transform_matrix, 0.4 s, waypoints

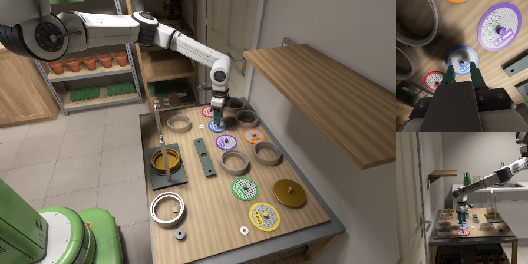R 853 -4 59, 0 0 -100, -68 -73 0, 38. Base. Camera 467 -651 658, 30 68 -67, 91 -42 -2
matrix: 0.729 -0.684 -0.002 0.853 -0.684 -0.729 -0.002 -0.004 0.000 0.003 -1.000 0.059; gripper: 0.038
base: 0.000 0.000 0.000

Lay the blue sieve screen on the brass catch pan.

matrix: 0.729 -0.685 0.002 0.854 -0.685 -0.729 -0.001 -0.003 0.002 0.000 -1.000 0.053
